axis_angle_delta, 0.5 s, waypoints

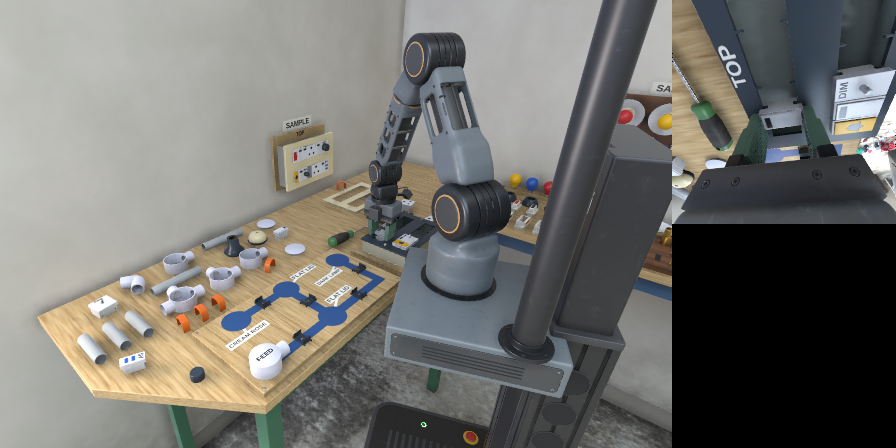R 279 -256 71, 0 0 -100, -92 39 0, 45. Base. Camera 101 751 626, 27 -84 -46, -95 -30 0

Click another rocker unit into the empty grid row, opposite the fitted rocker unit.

position: 0.0 -0.1 -1.3; rotation: -0.60 -0.80 0.06 0.4; gripper: 3.2
base: 0.0 0.0 0.0
